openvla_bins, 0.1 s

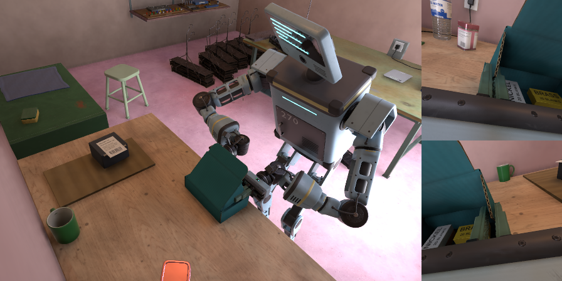R -30 101 1129, -77 39 -50, -64 -52 57, 12. L 90 202 1018, -77 36 -52, -63 -51 58, 2. Base. Camera 1772, 5 -78 -63

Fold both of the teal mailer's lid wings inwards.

130 127 130 127 127 128 36 128 128 128 128 128 129 0 128 128 128
